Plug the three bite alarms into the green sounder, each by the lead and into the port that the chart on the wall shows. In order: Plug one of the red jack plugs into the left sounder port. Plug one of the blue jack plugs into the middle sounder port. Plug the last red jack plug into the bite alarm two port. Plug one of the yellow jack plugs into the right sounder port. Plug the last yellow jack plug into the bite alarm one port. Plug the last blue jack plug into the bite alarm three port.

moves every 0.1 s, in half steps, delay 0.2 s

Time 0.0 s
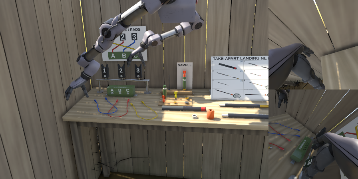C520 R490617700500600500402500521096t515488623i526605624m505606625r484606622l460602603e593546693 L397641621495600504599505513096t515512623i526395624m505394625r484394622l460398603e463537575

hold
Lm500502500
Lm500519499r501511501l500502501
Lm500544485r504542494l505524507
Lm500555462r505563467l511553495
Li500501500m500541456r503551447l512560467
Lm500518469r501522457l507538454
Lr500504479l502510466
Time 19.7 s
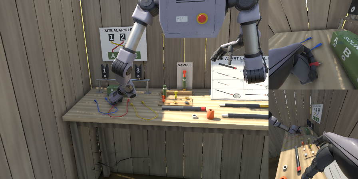C520 R617598622456585473438493578096t515488623i526605624m505606625r484606622l460602603e634597549 L452675671509585551600490499000t516466606i522445608m505456569r489460561l473462555e473587579

L492452506500498500500t501493498i499507497m500500497r500499497l500499498
L481450515498498501500t502496500i500504499m500500497r500499498l500499498
L462462529497498500500t502497500i500503499
L448480540497496500500m500499498r500499499l500499499
L447498546r500498499
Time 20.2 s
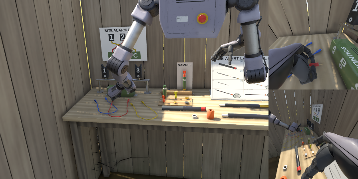C520 R617598622456585473438493578096t515488623i526605624m505606625r484606622l460602603e634597549 L449666673508586551600491501000t515466608i522445609m505456565r488459557l473462552e467584577

L459516542498498501500t501496498m500499500r500499500l500499500
L479526529497498502500t501495498i500504498l500499500
L498528517t501494497i500505497
L503518508i499506497m500500499r500499499l500499499
Lt501497498i500504498
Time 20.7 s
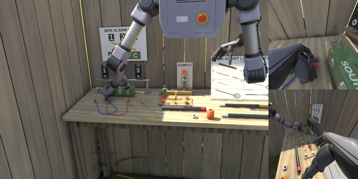C520 R617598622456585473438493578096t515488623i526605624m505606625r484606622l460602603e634597549 L438668683506587549600491503001t515466608i522445609m505455564r488458557l472460552e465584589

Lt501497499m500501500
Lm500500501r500501501l500501501
L501500502
L504498512
L506496524
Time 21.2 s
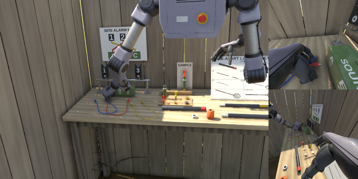C520 R617598622456585473438493578096t515488623i526605624m505606625r484606622l460602603e634597549 L439670683506587549600491504001t515466608i522445609m505456563r488457556l472460551e467585591

L506496524
L505498519
L504500515
L504500515502500499500
L502500509
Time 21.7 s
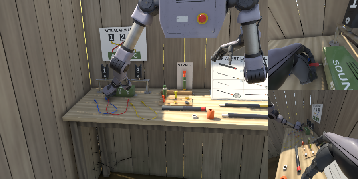C520 R617598622456585473438493578096t515488623i526605624m505606625r484606622l460602603e634597549 L440669688506587549600491504001t515466608i522445609m505455564r488458557l472460552e469586594

hold
hold
hold
L501500502500498500500t502493497i500505497m500500501
L504500505500494500500t502491496i499508495
L507498510500492500500t502491496m500500499
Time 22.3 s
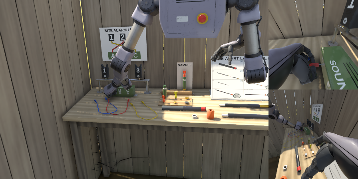C520 R617598622456585473438493578096t515488623i526605624m505606625r484606622l460602603e634597549 L440669690506587550600491504001t514466608i522445609m505455564r488458557l472460552e470587596

L509498515500490500500t503489495i499510494r500499499l500499499
L509496521500488500500t503487494i499512493
L508494524500488500500t504485493i499514491
L510494523500488500500t505484492i499516490
L512494526502488499500t507483491i499518488
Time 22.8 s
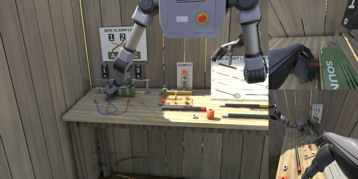C520 R617598622456585473438493578096t515488623i526605624m505606625r484606622l460602603e634597549 L441669692501587549599491513000t513464607i522445609m505455563r488457556l472460551e473588599

L515494529502488499500t507481489i499520486
L515494529503490500500
L512494531503492500500t507481490
L509492531502494499500
L506492531502494499500
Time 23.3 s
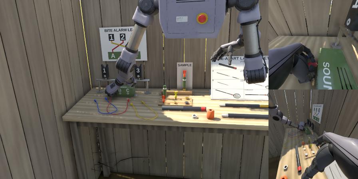C520 R616598621456585473438493578096t515488623i526605624m505606625r484606622l460602603e634597549 L442669693495587549597491525000t510462606i522444609m505455563r488457556l472460551e477590603

L504496522
L504496515503506500500
L503496508503514500500
L501498502502516499500
L502500496500516500500
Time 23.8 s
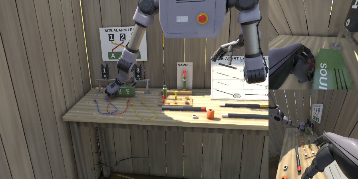C520 R617598622456585473438493578096t515488623i526605624m505606625r484606622l460602603e634597549 L442669694495587549596491526000t509461607i522445609m505455563r488457556l472460551e478590605

L502500496500512500500t509482489i498521485m500500499
hold
hold
L504500502
L505498506t507487493i499515490m500500503r500501502l500501502
Lt505499499i500503497m500501506r500501505l501502505
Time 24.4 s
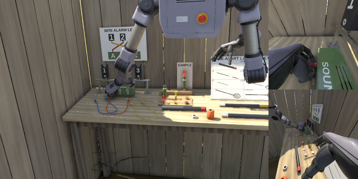C520 R617598622456585473438493578096t515488623i526605624m505606625r484606622l460602603e634597549 L442669694500587550598491517000t510461607i522445610m505455562r488457556l472460551e475589602

L504496502t503507500i500494499m500502509r500503509l500502505
L502488496t504509501i501492500m500501509l500501505
L497482490500504500500t504509501i501492500r500501505l500501504
L492484483503514500500t502504501i500496500
L489488483504522499500i500499500
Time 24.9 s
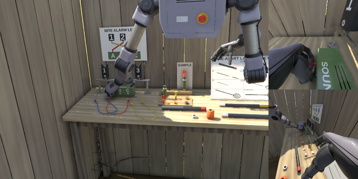C520 R617598622456585473438493578096t515488623i526605624m505606625r484606622l460602603e634597549 L442668694500587550598491516003t514467608i522440609m505457571r489460564l473462556e474589601

L491490485504526499500i500501500
L493490488504526499500
L497494492502516499500i500501500
L498498497t500499500
hold
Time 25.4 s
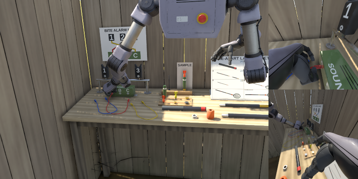C520 R617598622456585473438493578096t515488623i526605624m505606625r484606622l460602603e634597549 L441664690510585552599490497010t516471609i522436609m505457574r489460566l473462559e465584592

hold
L489498486500494500500
L478496471500486500500
L468504459500480500500
L466514456498476501500
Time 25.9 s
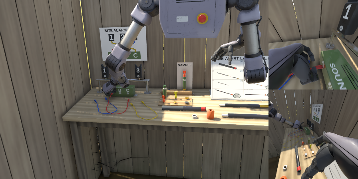C520 R617598622456585473438493578096t515488623i526605624m505606625r484606622l460602603e634597549 L439663688510585552599490497009t516470609i522437609m505457574r489460566l473462559e463582591

L471520462498480501500
L479520473500486500500
L490514487500492500500
L498504497
hold
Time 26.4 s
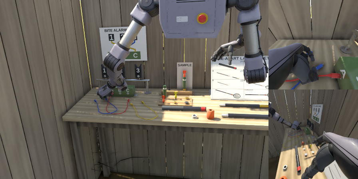C520 R617598622456585473438493578096t515488623i526605624m505606625r484606622l460602603e634597549 L432666679501585552599490513009t516470609i522437609m505457574r489460566l473462559e462582588

hold
L501512514t499502500i500498500
L502524529
L502526529t500502500
L502524519t500498500i500502500
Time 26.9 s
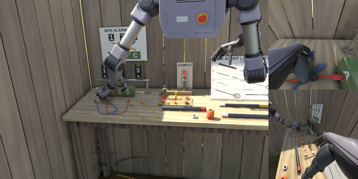C520 R617598622456585473438493578096t515488623i526605624m505606625r484606622l460602603e634597549 L431668679500585552598490515009t516470609i522436609m505457574r489460566l473462559e464583589

L500524510t501494500i500505500
L500524507
L501516502t500496500i499505500
Li499505500
hold
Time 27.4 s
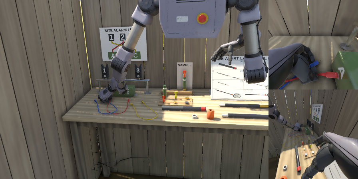C520 R617598622456585473438493578096t515488623i526605624m505606625r484606622l460602603e634597549 L431675684501585552598490515007t516469608i522438610m505457574r489460566l473462559e470587597

Lt499502500i500501500
Lt500497499i500504498m500500499r500500499l500500499
Lt500493498i499507497m500500497r500500497l500500497
Lt500491497i499508496
Lt500491497i499507496m500500497r500500497
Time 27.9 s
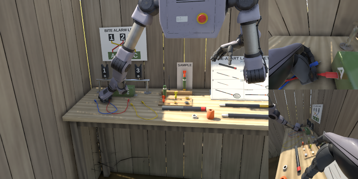C520 R617598622456585473438493578096t515488623i526605624m505606625r484606622l460602603e634597549 L431675684500585552598490515004t516468607i522443609m505457574r489460565l473462559e470587597

Li499507496m500500497r500500497l500500498
L501504494t500491498m500500497l500500498
L500486493500500500500m500500497r500500497l500500498
L498464491498502501500t501491498m500500497r500500497l500499498
L505446491498504501500
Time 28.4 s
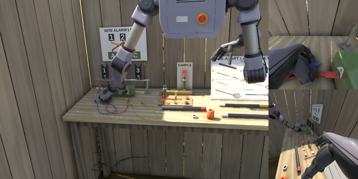C520 R617598622456585473438493578096t515488623i526605624m505606625r484606622l460602603e634597549 L431675684501585552598490515000t516467607i522445608m505457569r489460561l473462555e470587597

L523440487497508500500i499508496m500500497r500499497l500499498
L557456482497508500500
L583480479497508500500
L592502485497510500500t502492497m500499498r500499499l500499499
L579518492497510500500
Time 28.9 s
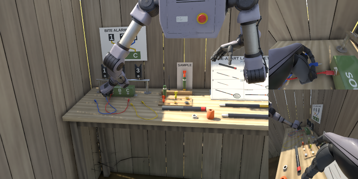C520 R616598622456585473438493578096t515488623i526605624m505606625r484606622l460602603e634597549 L437663681502586550599491511000t514465608i522445609m505457565r488459557l473461552e462582587

L548532503t502493497i499507496m500499499r500498499
L520538513500504500500t502496499i499504498l500499499
L505526509t503497499
Lt503496499r500500501
Lt502496499i500504498
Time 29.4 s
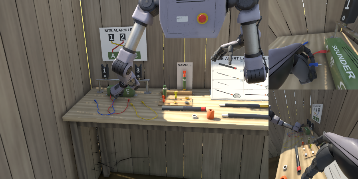C520 R617598622456585473438493578096t515488623i526605624m505606625r484606622l460602603e634597549 L454668680505587548600491504000t514465608i522445609m505455563r488457556l472460551e473588585

Lm500500501r500501501l500500501
hold
Ll500501501
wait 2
L502500509
L504498522497502500500
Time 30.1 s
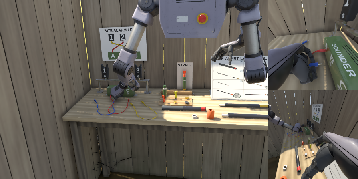C520 R617598622456585473438493578096t515488623i526605624m505606625r484606622l460602603e634597549 L454669680506587548600491504001t515466608i522445610m505455564r488457557l472460552e474589585

L506498528497504500500
L506498524
L505500519
L505500516
L503500513
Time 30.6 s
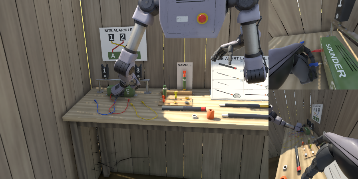C520 R617598622456585473438493578096t515488623i526605624m505606625r484606622l460602603e634597549 L455669685507588547600491502001t515466608i522445610m505455564r488457557l472460552e475590589

L501500504
hold
hold
Lt502495497i500505497
L501500502500498500500t502491496i499508495m500500501r500500501
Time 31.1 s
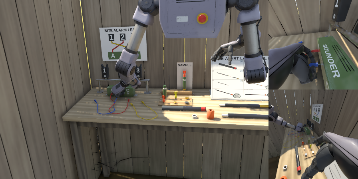C520 R617598622456585473438493578096t515488623i526605624m505606625r484606622l460602603e634597549 L455669687507588547600491502001t514466608i522445610m505455564r488457557l472460552e476590591

L504500505500496500500t503485492i499513491
L506500511500492500500t503489495i499511494m500500499r500500499
L509498515500488500500t504488495i499512493l500499499
L510496520500488500500t505487493i499514491
L510494523500488500500t505485492i499516489
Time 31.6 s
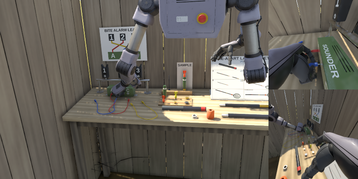C520 R617598622456585473438493578096t515488623i526605624m505606625r484606622l460602603e634597549 L455669688505588547599491506000t513464607i522445609m505455564r488457557l472460552e478591593

L511494524500488500500t505483491i498518488
L515494529503488500500t506480489i499520486
L516492531503488500500
L516492531502488499500
L513492533502490499500i498521485
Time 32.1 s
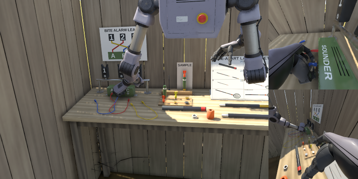C520 R616598622456585473438493578096t515488623i526605624m505606625r484606622l460602603e634597549 L456669689499588547598492518000t511463607i522445610m505455563r488457556l472460551e482593598

L510492533504492499500
L508494529503494500500
L506494524
L505496519502506499500
L503496510502514499500
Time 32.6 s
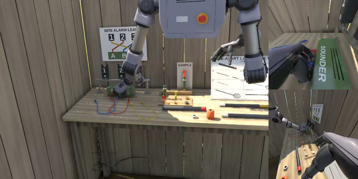C520 R616598621456585473438493578096t515488623i526605624m505606625r484606622l460602603e634597549 L457669691494588546596492528000t509461607i522445610m505455563r488458556l472460551e485593602

L502498503502518499500
L503498498502516499500
L503498498502510499500
hold
L503500500500502500500t508481489i498522485r500499500
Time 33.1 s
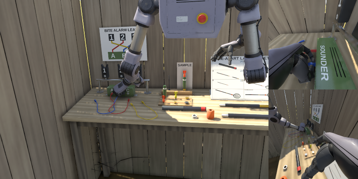C520 R617598622456585473438493578096t515488623i526605624m505606625r484606622l460602603e634597549 L456669691499588547598491518000t510461607i522445610m505455563r488458556l472460551e482592598

hold
hold
L505498504t507487492i499515489m500500502r500501502l500501502
L506498508t505499498i500502496m500501507r500503506l501502505
Lt504507500i501493499m500500508r500502506
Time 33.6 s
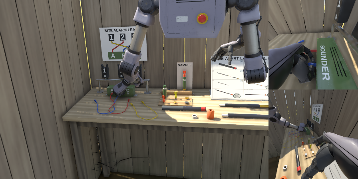C520 R617598622456585473438493578096t515488623i526605624m505606625r484606622l460602603e634597549 L456669691500588548598491516000t511462608i522445611m505455563r488457556l472460551e481592597

L504496505t504508501i501492500m500500506r500502507l501502506
L499488496t503509502i501493500m500500505r500501506
L497480490501504502500t503508502l500500503
L495482486503512500500t503506501i500499500
L492488483504522499500t502503500i500501500l500500501
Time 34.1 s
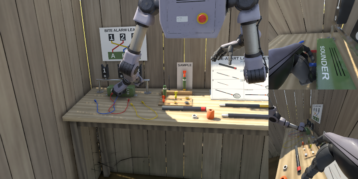C520 R617598622456585473438493578096t515488623i526605624m505606625r484606622l460602603e634597549 L457667690501588548598491515009t515470608i522436609m505456573r489460565l473463559e481592597

L491490482506526498500t500498499
L492490483506524498500t499497499i500501500
L494494489504514499500
Lt499498500
hold
